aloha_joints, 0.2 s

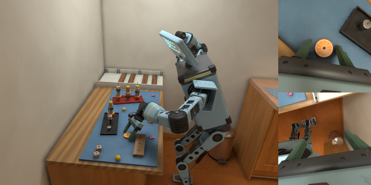R joints 88 118 -10 135 -37 115 -142, 157 -396 1195, 0 0 -100, 1 -100 0, 110. L joints 117 68 -108 125 -136 79 98, 499 375 909, 51 30 -80, 52 -86 1, 70. Torso joints 422. Base. Camera 338 1461 1761, 8 -89 -45, -99 -10 2
[2.041, 1.187, -1.881, 2.188, -2.378, 1.373, 1.709, 0.64, 1.542, 2.062, -0.174, 2.352, -0.648, 2.012, -2.477, 1.00, 0.422, 0.000, 0.000, 0.000]

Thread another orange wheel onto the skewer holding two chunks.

[2.041, 1.187, -1.880, 2.188, -2.378, 1.373, 1.709, 0.46, 1.542, 2.062, -0.174, 2.352, -0.648, 2.012, -2.477, 1.00, 0.422, 0.000, 0.000, 0.000]
